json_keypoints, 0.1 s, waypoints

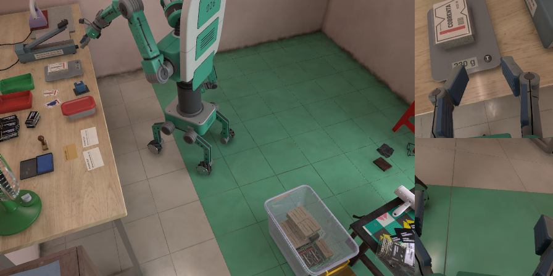R 249 -398 166, 76 59 -27, 61 -79 -1, 116. L 576 275 894, 52 53 -67, 71 -71 0, 43. Base. Camera -929 1458 1960, 32 -59 -74, -88 -48 0
{"right": {"points": [158.4, -469.3, 198.1, 207.5, -344.3, 166.5, 291.1, -451.6, 164.9]}, "left": {"points": [512.9, 211.4, 974.5, 597.8, 252.6, 894.0, 553.4, 296.8, 894.2]}, "base": [0.0, 0.0, 0.000]}

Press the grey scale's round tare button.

{"right": {"points": [158.5, -469.2, 198.0, 207.6, -344.3, 166.2, 291.2, -451.5, 164.8]}, "left": {"points": [503.7, 199.9, 986.5, 602.4, 227.3, 905.6, 529.7, 299.5, 906.4]}, "base": [-0.1, -0.1, 0.000]}
